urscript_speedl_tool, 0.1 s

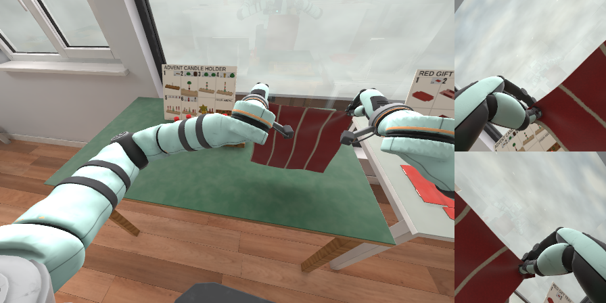R 316 262 384, 13 76 63, 15 -65 75, 0, tips 12 36 105, 19 41 105, 4 43 106. L 84 261 431, 13 76 63, -16 64 -75, 0, tips 17 -39 102, 19 -47 106, 4 -38 101. Base. Head 15 38. Camera 588, -3 72 69, 100 4 0

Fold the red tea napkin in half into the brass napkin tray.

speedl(in_tool([0.000, 0.000, 0.000, 0.00, 0.00, 0.00]), a=5) # right
rq_move(255) # right
set_thumb([0.000, 0.000, 0.000]) # right
set_index([0.000, 0.000, 0.000]) # right
set_middle([0.000, 0.000, 0.000]) # right
speedl(in_tool([0.000, 0.000, 0.000, 0.00, 0.00, 0.00]), a=5) # left
rq_move(255) # left
set_thumb([0.000, 0.000, 0.000]) # left
set_index([0.000, 0.000, 0.000]) # left
set_middle([0.000, 0.000, 0.000]) # left
set_base([0.012, -0.047, -0.01])
set_head([0.00, 0.00])
